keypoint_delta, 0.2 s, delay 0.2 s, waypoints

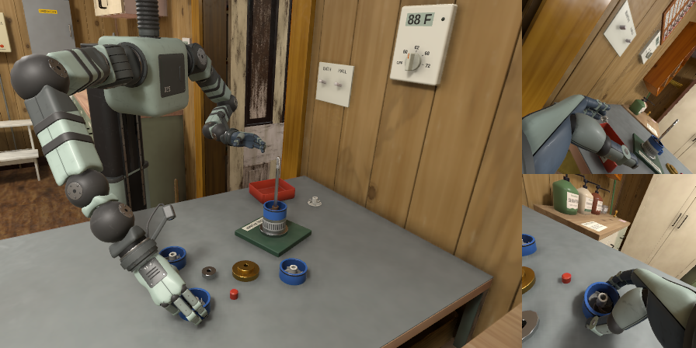R -106 453 495, 42 87 27, 55 0 -84, 55, tips 13 5 105, 20 73 105, 6 73 105, -8 36 48. L -25 338 1111, 8 3 -100, -100 1 -8, 80, tips 12 7 104, 18 -86 105, 3 -85 105, -10 -86 102. Base. Camera 470, 2 37 93, 100 -4 0

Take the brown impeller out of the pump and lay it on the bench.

R500480509489500518511500486t500490500i500510500m500510500r500499505 L500500501504500500495500499t500500500i500501500m500499500r500500500 B500500500
